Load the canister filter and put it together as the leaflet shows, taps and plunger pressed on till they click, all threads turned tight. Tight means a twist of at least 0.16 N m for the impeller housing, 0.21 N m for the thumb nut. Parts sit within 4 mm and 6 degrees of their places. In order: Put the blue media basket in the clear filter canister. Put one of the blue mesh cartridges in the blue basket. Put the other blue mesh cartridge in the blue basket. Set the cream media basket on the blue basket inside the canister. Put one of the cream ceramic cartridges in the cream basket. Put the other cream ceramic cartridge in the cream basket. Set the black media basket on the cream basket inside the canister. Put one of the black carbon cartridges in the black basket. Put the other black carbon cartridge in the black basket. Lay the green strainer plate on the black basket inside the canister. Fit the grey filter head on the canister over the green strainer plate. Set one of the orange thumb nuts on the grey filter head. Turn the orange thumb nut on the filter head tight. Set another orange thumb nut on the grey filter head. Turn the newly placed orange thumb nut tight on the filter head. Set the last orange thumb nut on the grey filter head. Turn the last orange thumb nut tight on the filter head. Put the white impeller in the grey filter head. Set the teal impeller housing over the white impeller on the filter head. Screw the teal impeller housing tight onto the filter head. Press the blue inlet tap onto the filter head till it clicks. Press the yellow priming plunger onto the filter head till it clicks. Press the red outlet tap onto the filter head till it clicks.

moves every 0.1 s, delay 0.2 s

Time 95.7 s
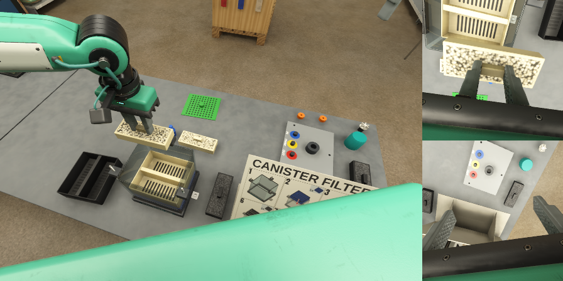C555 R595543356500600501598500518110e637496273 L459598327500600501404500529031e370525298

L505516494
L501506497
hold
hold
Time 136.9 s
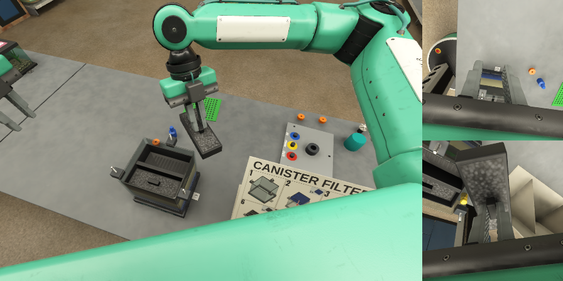C555 R489593327518594471585500553011e571547349 L398581323500600500531500595028e340538251

R467517490500467501500e449500494
R481526494500479501500
R494527498500491501500
R500517500
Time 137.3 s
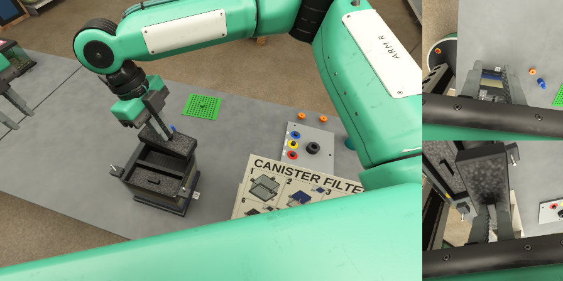C555 R471595322532594487539500592011e544536348 L398580323500600500531500595028e340537252

hold
hold
R501499498
hold
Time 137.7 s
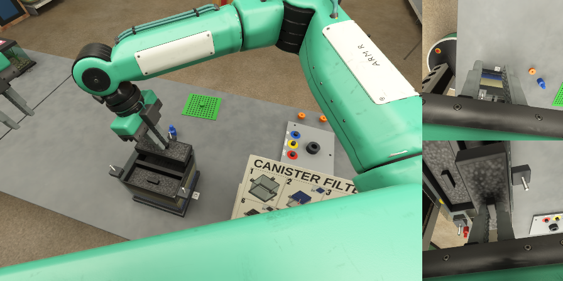C555 R468603321532594489532500595011e540540348 L398580323500600500531500595028e340537251

hold
hold
hold
R497509500
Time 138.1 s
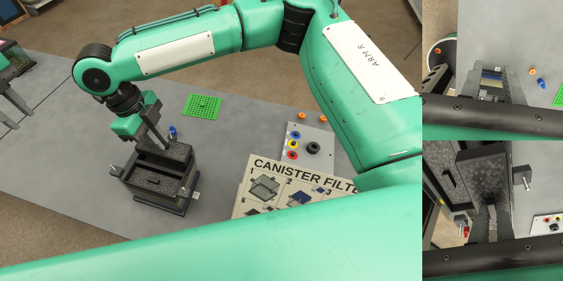C555 R468603321532594489532500595011e541540348 L398580323500600500531500595028e340537251

R494518500
R496520500
R499516500
R501509499
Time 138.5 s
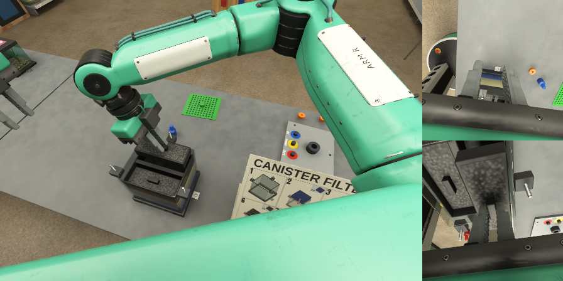C555 R467607322532594489532500595011e539543348 L398580323500600500531500595028e340537251

hold
hold
hold
R501511499
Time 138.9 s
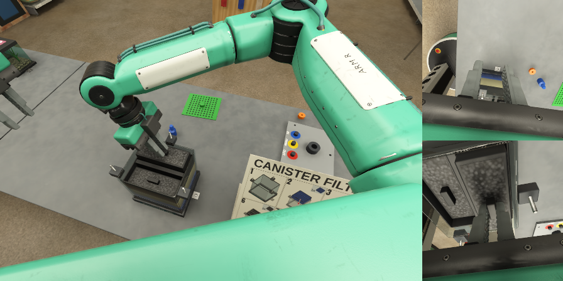C555 R466612322532594489532500595011e538546348 L398580323500600500531500595028e340537251

R501522499
R502524499
R502517499500499500500e498509500
R501509499e496502499
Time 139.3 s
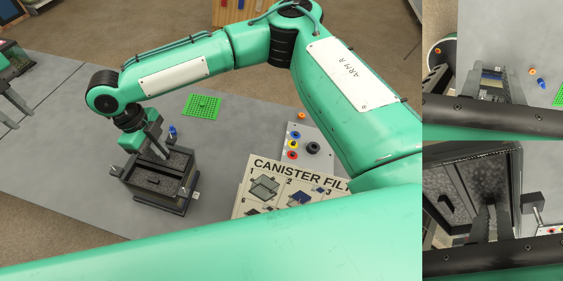C555 R466618322533594489532500595011e538548348 L398580323500600500531500595028e340537251

R501502499e499501500
Re500502500
hold
R501500499500500500515
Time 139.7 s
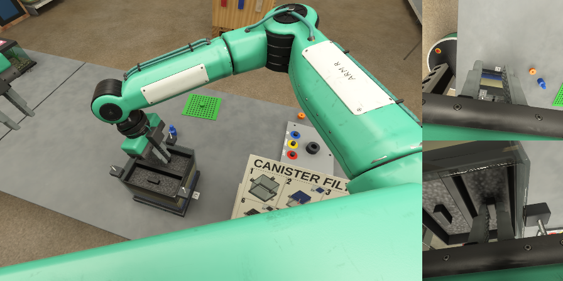C555 R467622322533594489531500595011e537552348 L398581323500600500531500595028e340538251

hold
hold
hold
hold
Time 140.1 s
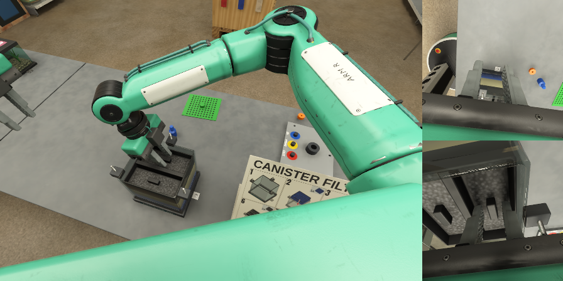C555 R466623322533594489531500595026e537552348 L398581323500600500531500595028e340538251

hold
R501483500500500500504
R502467500
R502458501
R504458506501500501500e507475499
R509469522501500503500
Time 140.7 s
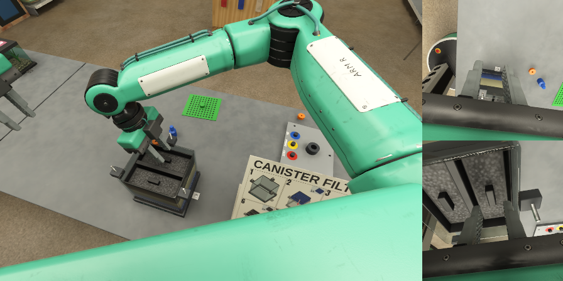C555 R467614322533594489531500595030e538548348 L398581323500600500531500595028e340538251

R515482538501499504500
R520495551501499506500
R522504556502498507500
R522511556502498507500e534506503
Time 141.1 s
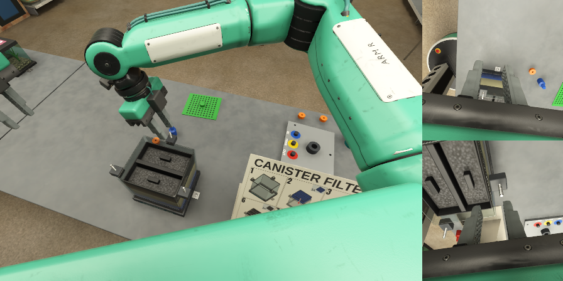C555 R471601334528595491530500595030e546540349 L398580323500600500531500595028e340537252

R522514555502498506500
R521516555503498506500
R521518554503498507500
R521520554502499507500
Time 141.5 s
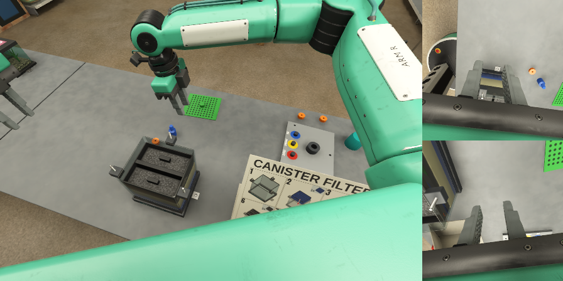C555 R480607358519598494528500596030e560542350 L398580323500600500531500595028e340537251

R521522554502499507500e515516500
R519525551502498506500e511515499
R519527550503498506500e507517500
R518531548502499506500e501521500
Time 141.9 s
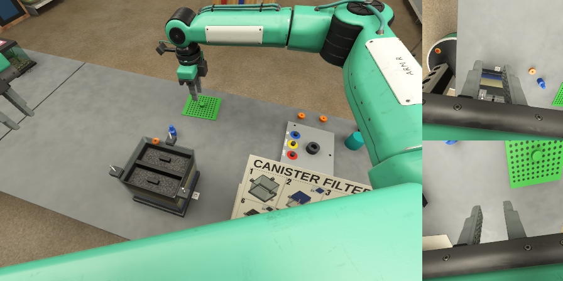C555 R489616382509600497526501597030e569549350 L398580323500600500531500595028e340538251

R516532543502499506500
R512533530502499504500
R507528517
R502515506501500501500
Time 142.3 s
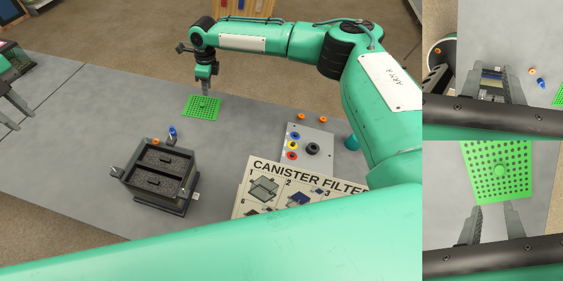C555 R496630401501600499524500597030e571558349 L398581323500600500531500595028e340538251

hold
hold
hold
R490511501500500500515
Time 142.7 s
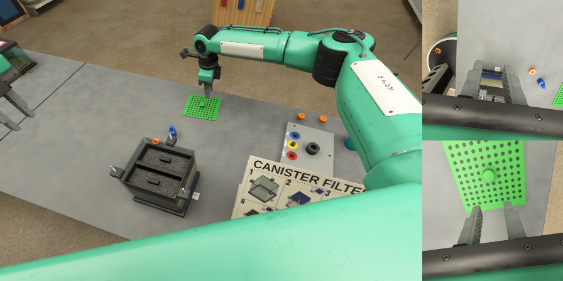C555 R497636404500600500524500597030e571563349 L398581323500600500531500595028e340538251

R481523503
R481531502
R487533502
R494531500501499501500e484517498
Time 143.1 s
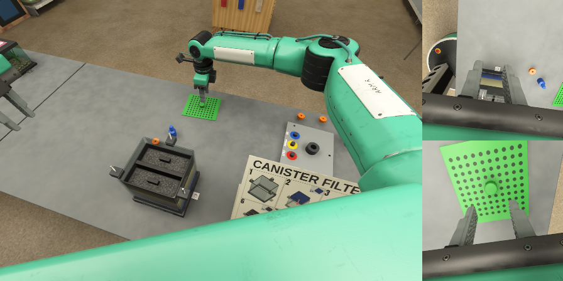C555 R492643405500600500524500597045e565566349 L398581323500600500531500595028e340538251

R499524499
R502513499
hold
hold
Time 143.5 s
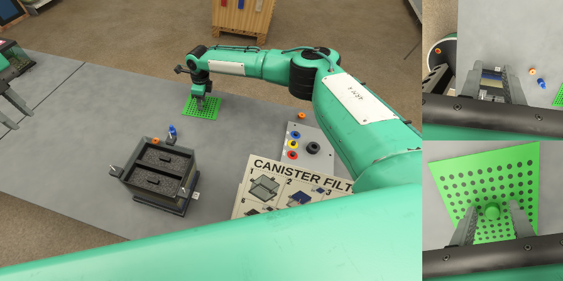C555 R489654406500600500523500597045e559572348 L398580323500600500531500595028e340537251

R501499499
R501499499500500500467
R502499499500501500500
R503498498
R503498498
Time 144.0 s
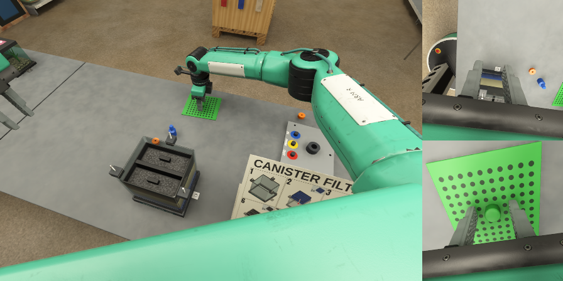C555 R490655406500600500523500597037e559573348 L398580323500600500531500595028e340537251

hold
hold
hold
R503484497
R505468492
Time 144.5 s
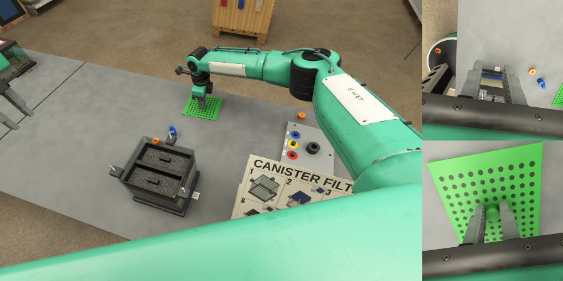C555 R490654406500600500524500597020e559573348 L398580323500600500531500595028e340537251

R511457479500501500500
R516456465499501500500e538473500
R519457456e540474498
R518461452499501500500e536478496
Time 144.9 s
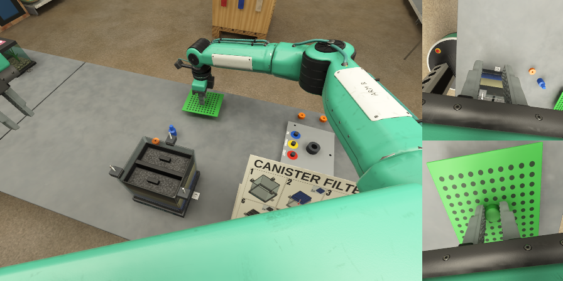C555 R492644401500600501524499597020e567567349 L398580323500600500531500595028e340537251

R515464448e534480494
R512465446499501500500e528481494
R508467446e521482494
R504468445499501500500e515484495
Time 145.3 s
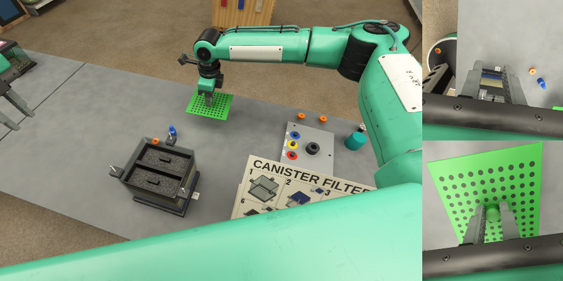C555 R498627382500600501525499597020e584556347 L398580323500600500531500595028e340538251

R499469443499501500500e507485497 Le501499503
R496471442499502499500e501485499
R491472442e491486502
R487476442499501500500e485488504
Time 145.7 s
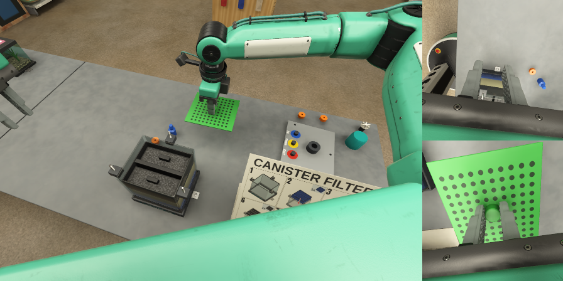C555 R500613359499600501527499596020e592548345 L398579323500600500531500595028e340537251

R482478444e477485505
R480484447499501500500
R482494457
R487501471
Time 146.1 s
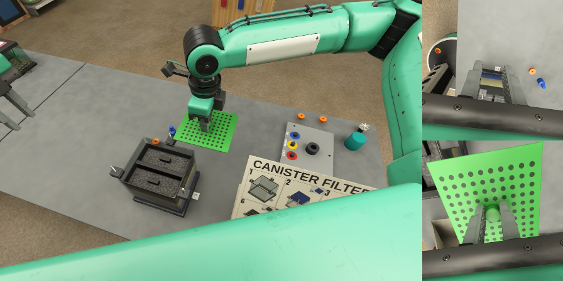C555 R494603335500600501529499596020e586542346 L398580323500600500531500595028e340538251

R494504485
hold
hold
hold
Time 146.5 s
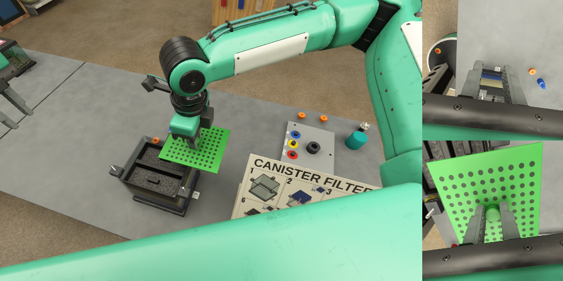C555 R488602322500600500529500596020e577540348 L398580323500600500531500595028e340537251

hold
R487500495
R473500491
R463501488
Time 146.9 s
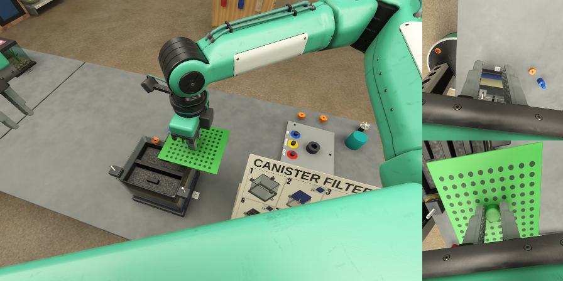C555 R488602322500600500529500596020e577540348 L398580323500600500531500595028e340537251

R459501487
R461504487501500499500
R467508489502500498500e456500498
R482513494504500495500e466498497
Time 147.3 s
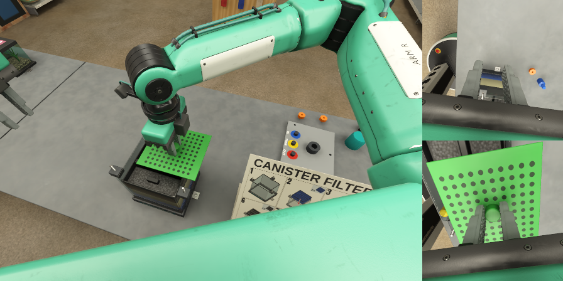C555 R473603318500600500529500596020e560541350 L398580323500600500531500595028e340537251

R494517498505500494500
R496517497503500496500
R493513495
R495510496497500505500
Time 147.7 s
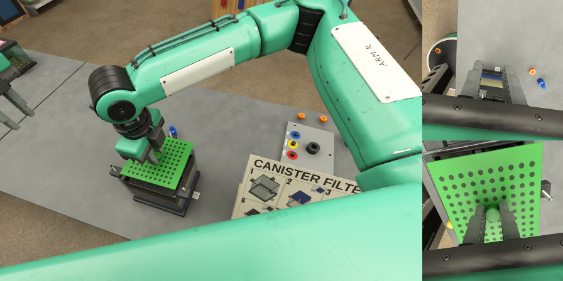C555 R464609316507600505529493595020e545541349 L398580323500600500531500595028e340537251

R499508498495500509500
R500505500496500508500
hold
hold
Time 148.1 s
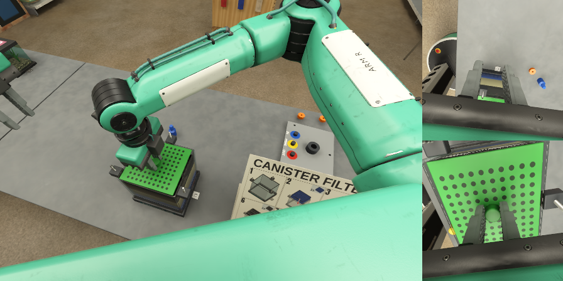C555 R462614314503600501529498596020e545546350 L398580323500600500531500595028e340537252

hold
R502505500
R503511501
R503509501
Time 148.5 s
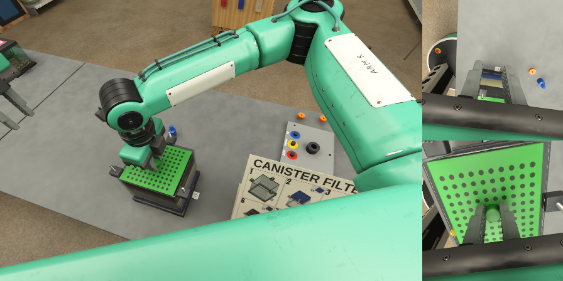C555 R462615314501600500529500596020e546547350 L398580323500600500531500595028e340537251

hold
R502500499
hold
R502500499500500500514
hold
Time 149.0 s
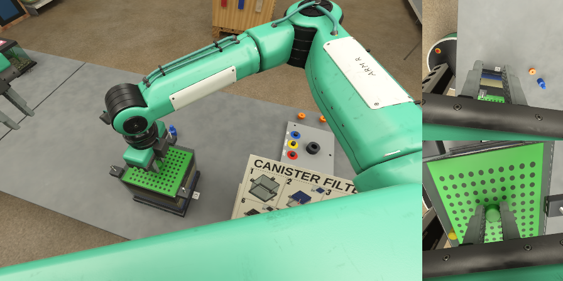C555 R463618315500600500529500596020e547549350 L398580323500600500531500595028e340537251

hold
hold
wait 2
R501483500500500500532
R504468501
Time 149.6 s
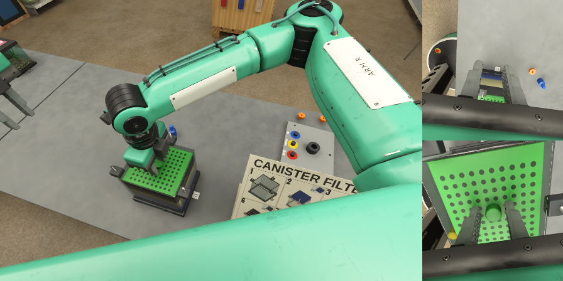C555 R463618315500600500529500596034e547549350 L398580323500600500531500595028e340537251

R516466503e517478500
R531474505500501500500
R548485510
R561494513500501500500
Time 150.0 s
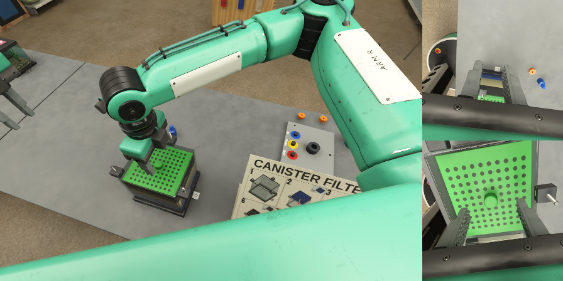C555 R465608315500600500529500596066e551543350 L398580323500600500531500595028e340537251

R565500514500501500500
R566503514500501500500
R565506514500501500500e574505481
R565508514e573504474
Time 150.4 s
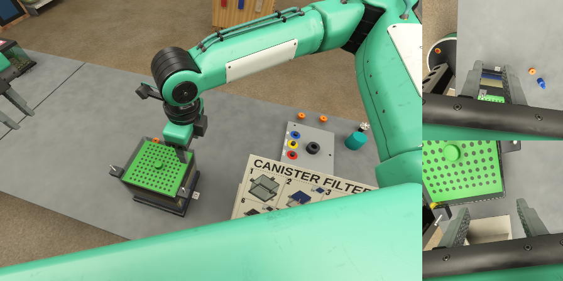C555 R488604320500600500531500595066e576542348 L398580323500600500531500595028e340537251

R565509514500501500500
R564510514
R564512513499501499500
R565513514
